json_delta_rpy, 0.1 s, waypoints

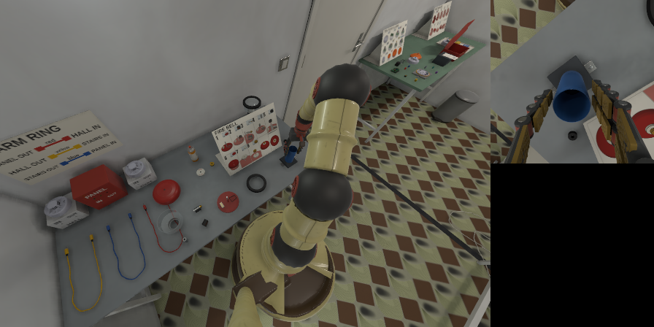R 443 -375 111, 0 0 -100, 44 90 0, 64. Base. Camera 38 154 933, 47 -25 -85, -46 -89 0

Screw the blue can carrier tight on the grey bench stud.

{"arm": {"position": {"x": -0.1, "y": 0.0, "z": 0.1}, "rotation": {"roll": -0.2, "pitch": 0.3, "yaw": 42.0}}, "base": {"forward": 0.6, "left": 0.0, "turn_left": 0.0}}
